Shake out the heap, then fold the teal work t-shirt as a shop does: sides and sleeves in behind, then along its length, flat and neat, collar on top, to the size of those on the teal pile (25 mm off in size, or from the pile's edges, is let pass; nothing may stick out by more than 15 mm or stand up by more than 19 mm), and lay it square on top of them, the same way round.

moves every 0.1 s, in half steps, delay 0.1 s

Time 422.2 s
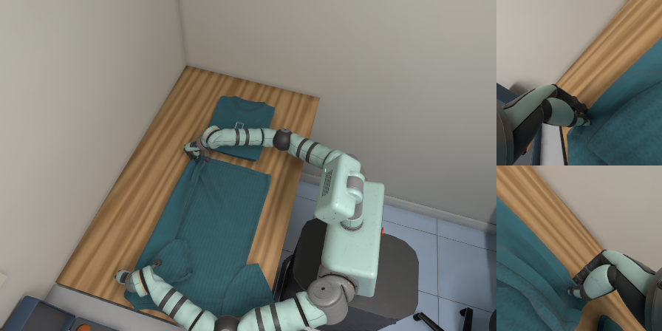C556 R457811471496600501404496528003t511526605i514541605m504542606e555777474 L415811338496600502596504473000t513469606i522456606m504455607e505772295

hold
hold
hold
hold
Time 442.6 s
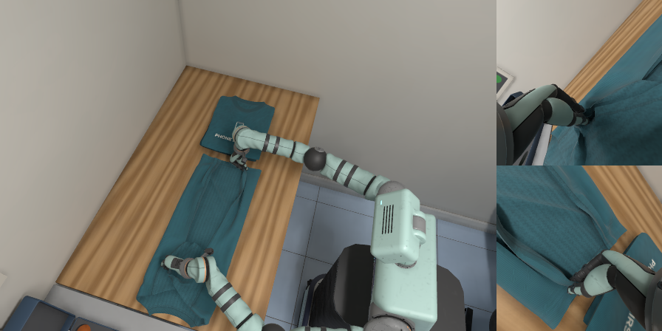C556 R515810459551585485419553524000t511528606i518540605m504542606e584764443 L452807351473596507592528473000t511465606i517456606m503456606e538775288

hold
R509496495
hold
R507496496
hold
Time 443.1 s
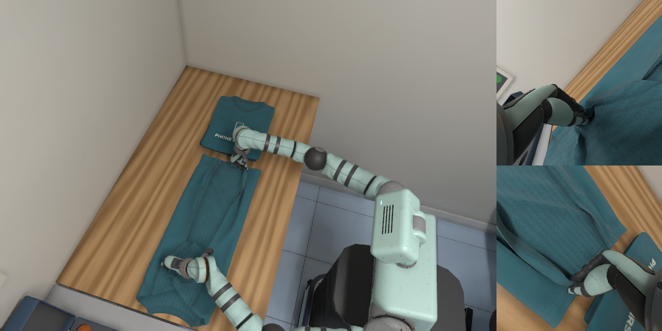C556 R516810458551585485419553524000t511528606i518540605m504542606e585765444 L452807351473596507592528473000t511465606i517456606m503456606e538775288

hold
Li500513494
Rt503517494i499496498m500498497 Lt503487496i501507497m501502498
Rt502503497i500508500m500508499 Lt502503499i501493500m501492499
Rt501493498i500515501m500515500 Lt501514499i500486500m500485500
Rt501490499i500516500m500514500 Lt501517499i499485500m500486500
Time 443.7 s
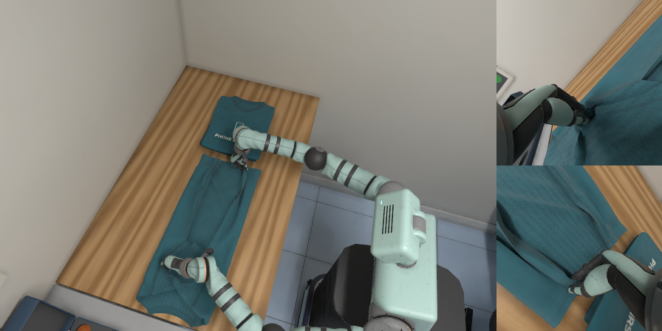C556 R516810458551585485419553524003t512530605i518544605m503546605e585765444 L452807351473596507592528473000t512465605i518452606m503452605e538775288

Ri500513500m500510500 Li499490499m500491500
Ri500506500m500504500 Lt500507499i500496499
Rt500499500i500501500 Lt500502500
R505496496501500502500 L502496499i500501500
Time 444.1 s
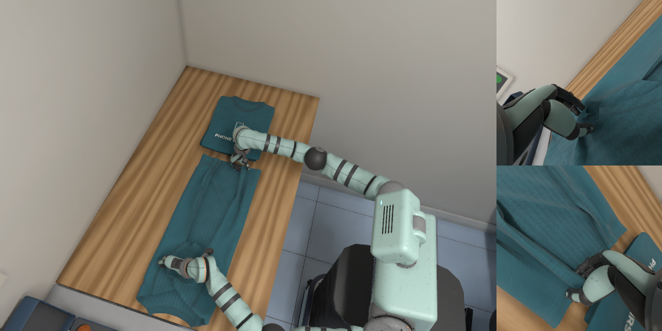C556 R516810458551585485419553524025t512520604i518559605m503558605e585765444 L452807351473596507592528473027t513480604i518441605m503441605e538775288

R500496500504500513500 L497496503501500504500
R494494502507500525500 L493496506502500508500m500501500
R492494502508500529500 L492494509503500510500
R492494500508500529500 L490494507503500510500
